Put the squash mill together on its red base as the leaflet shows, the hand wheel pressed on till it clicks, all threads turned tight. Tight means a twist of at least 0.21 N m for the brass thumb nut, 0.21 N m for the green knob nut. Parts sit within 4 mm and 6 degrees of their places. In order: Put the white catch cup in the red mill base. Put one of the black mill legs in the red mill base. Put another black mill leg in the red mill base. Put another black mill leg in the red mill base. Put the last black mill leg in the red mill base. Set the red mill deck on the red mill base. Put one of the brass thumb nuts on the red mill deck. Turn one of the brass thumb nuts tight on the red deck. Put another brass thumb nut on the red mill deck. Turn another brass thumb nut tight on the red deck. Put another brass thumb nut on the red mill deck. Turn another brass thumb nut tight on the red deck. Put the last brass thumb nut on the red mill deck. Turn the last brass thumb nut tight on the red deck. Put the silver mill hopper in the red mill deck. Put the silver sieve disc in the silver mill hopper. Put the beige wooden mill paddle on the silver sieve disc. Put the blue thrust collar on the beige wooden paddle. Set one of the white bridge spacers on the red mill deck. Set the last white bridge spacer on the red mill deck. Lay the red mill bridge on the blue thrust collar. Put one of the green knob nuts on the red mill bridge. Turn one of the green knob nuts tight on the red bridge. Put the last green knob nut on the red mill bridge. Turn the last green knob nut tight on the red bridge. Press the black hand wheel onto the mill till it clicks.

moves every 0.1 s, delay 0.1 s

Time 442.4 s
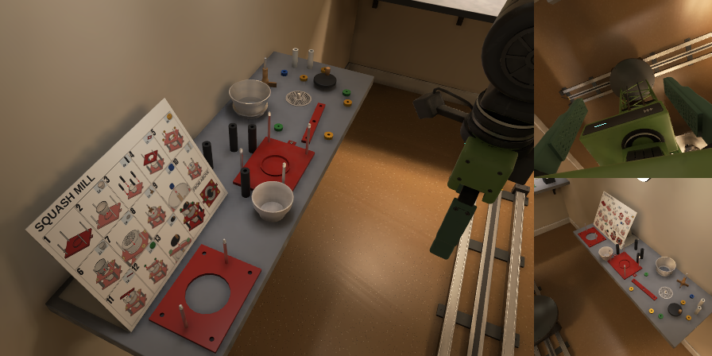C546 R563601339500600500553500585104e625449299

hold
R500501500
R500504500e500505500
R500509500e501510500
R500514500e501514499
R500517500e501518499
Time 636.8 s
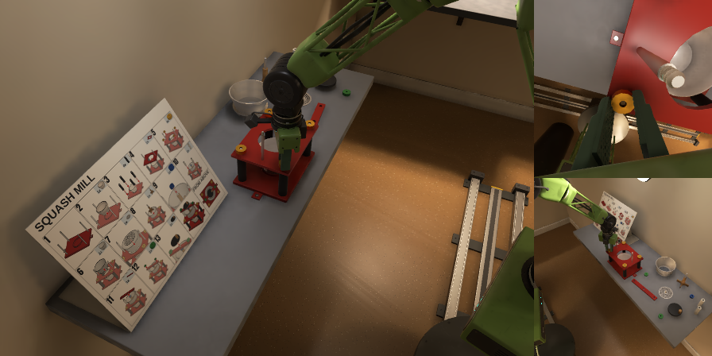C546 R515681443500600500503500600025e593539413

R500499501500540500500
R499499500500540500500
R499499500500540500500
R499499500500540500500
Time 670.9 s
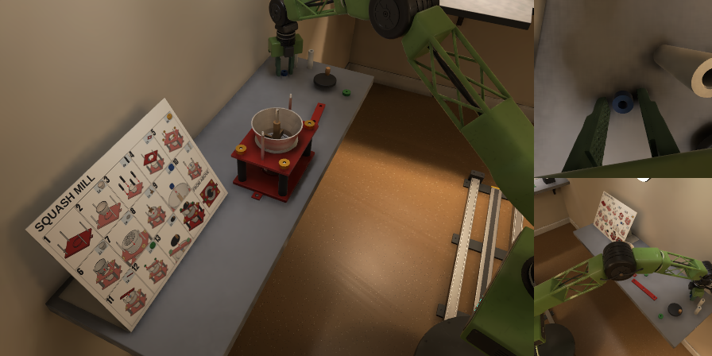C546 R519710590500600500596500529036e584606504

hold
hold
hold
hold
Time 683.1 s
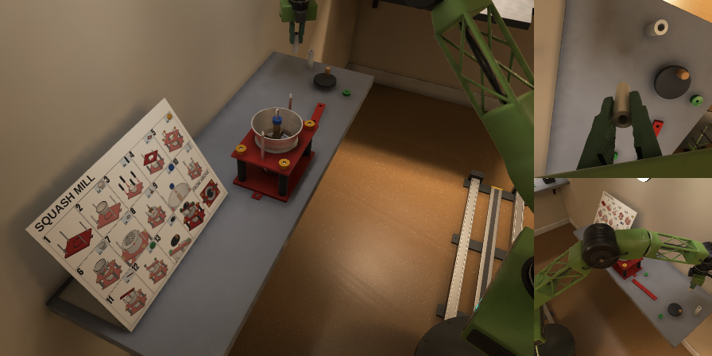C546 R527672578499600501599500513018e595576486

R497469456499507499500
R496470455500508500500
R497472455500508500500
R497474453499508500500
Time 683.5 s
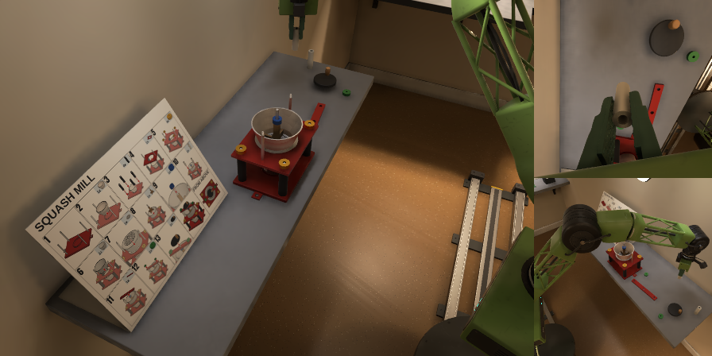C546 R525658558500600501600500502018e598561471

R496476452499508500500
R496478451500508500500
R496482450500508500500
R496486449499508500500
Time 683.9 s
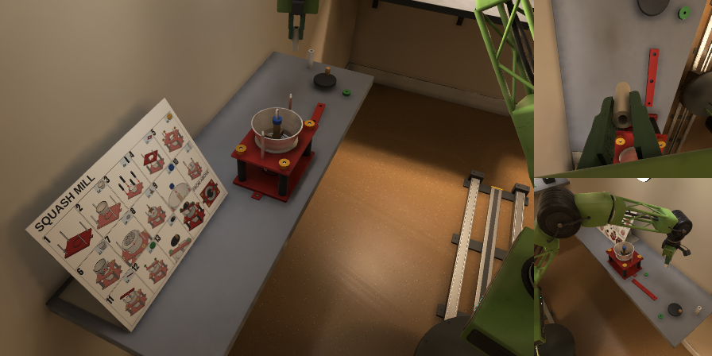C546 R523648537500600501599500490018e601550455

R496490448499509500500
R496494447500509500500
R496498447500509500500
R496499447499509499500
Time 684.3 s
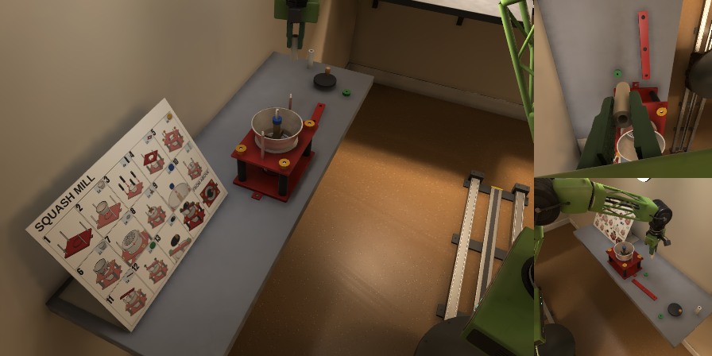C546 R521645514500600501597500476018e605541441

R496499449499508500500
R497500453499508500500
R498500465500506500500
R498500478500504500500
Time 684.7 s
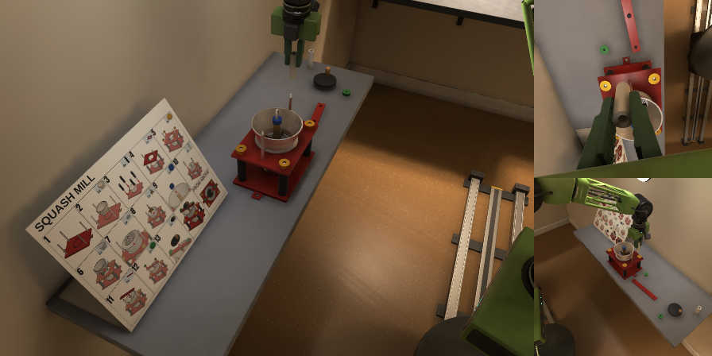C546 R520645492500600501593500464018e607536430

R499500490
hold
hold
hold
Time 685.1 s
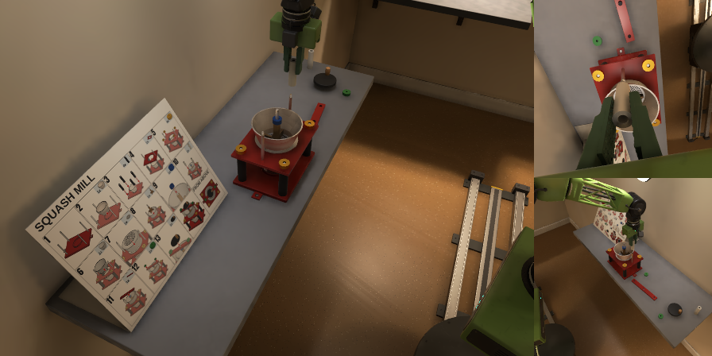C546 R519645488500600501593500462018e607536428

R500508499
R499517498499500500500
R499519498
R500515499
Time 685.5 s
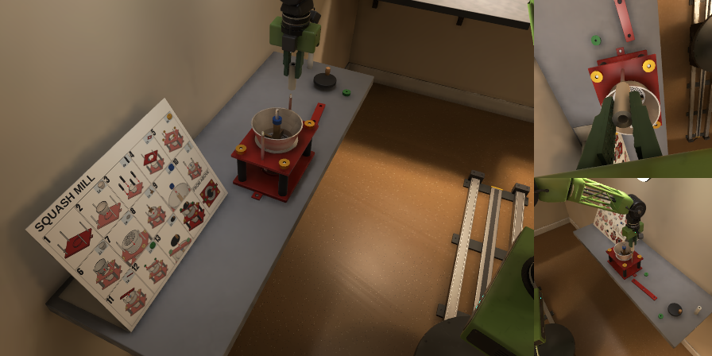C546 R519649488500600500593500462018e605537429

R500517500
R499522501
R500528500
R500531500
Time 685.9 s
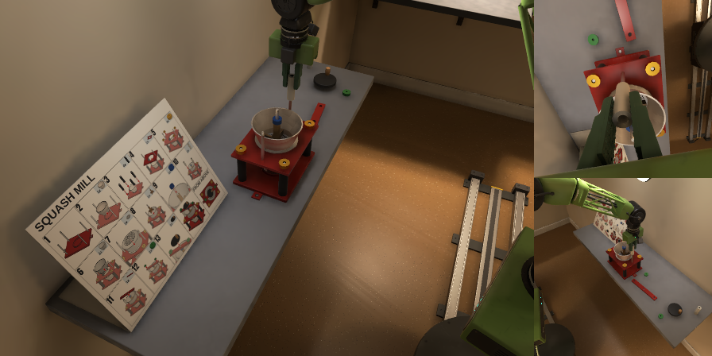C546 R519658488500600500593500462018e602539432

R500532500
R500531500
R500522500
R500514500
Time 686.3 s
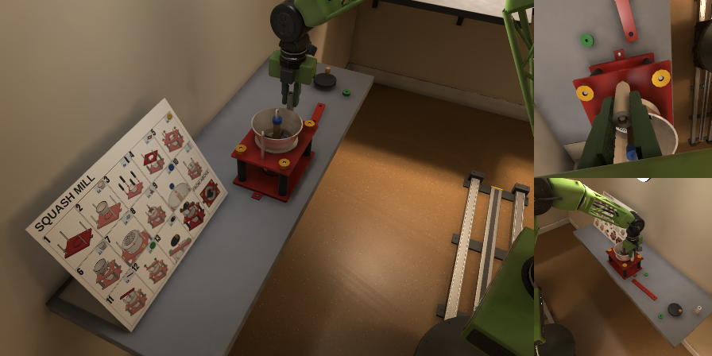C546 R519672488500600500593500462018e597543435

hold
R500502500
hold
hold
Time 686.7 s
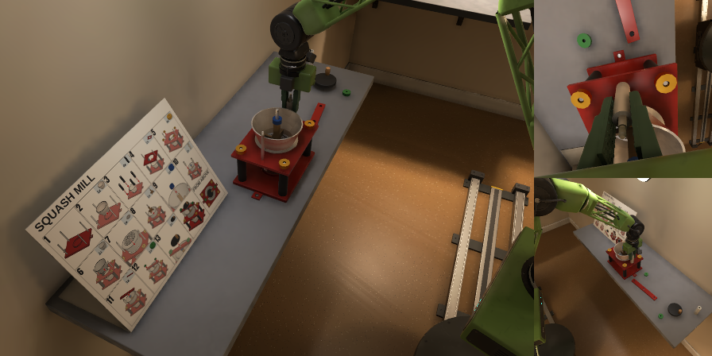C546 R519674488500600500593500462018e597543435

R500500500500500500516
hold
hold
hold
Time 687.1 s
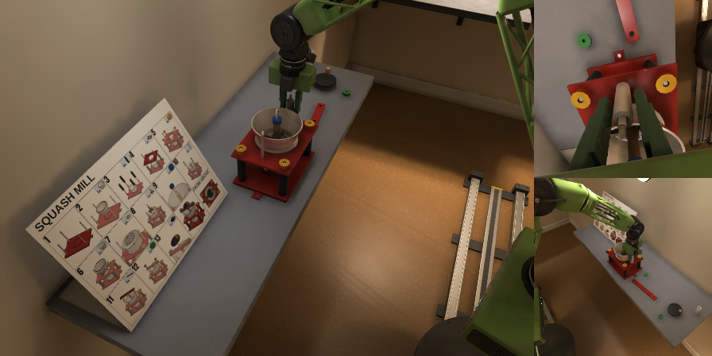C546 R519674488500600500593500462034e597543435

R500498500
R500490500
R500480500
R500468500
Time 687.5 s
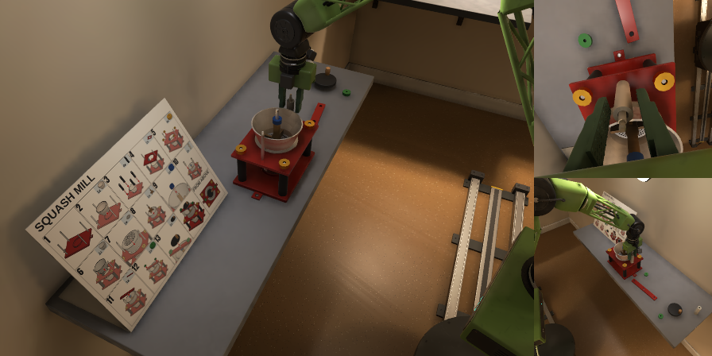C546 R519670488500600500593500462034e599542434

R500460502
R503463513
R505472526
R508484539
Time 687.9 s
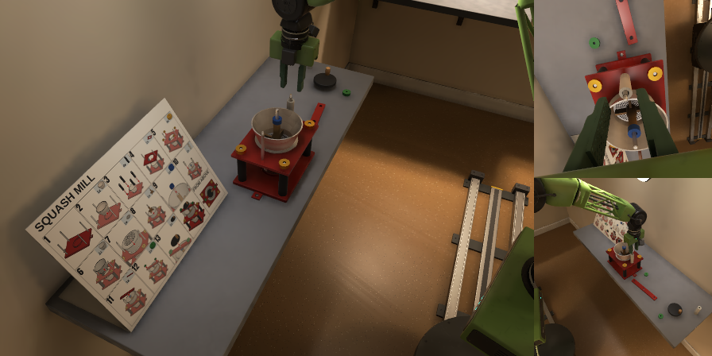C546 R520654494500600500593500462034e604539433

R509492546500501500500
R510498550
R511500550
R510502551500501500500
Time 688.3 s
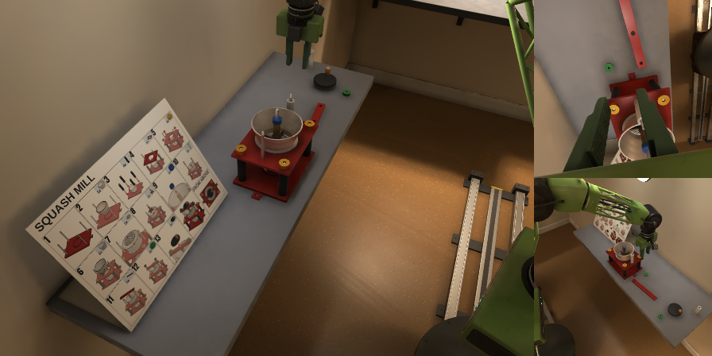C546 R525652515500600500592500461034e604543445

R510503551
R510506550
R511508549501501500500
R510511550
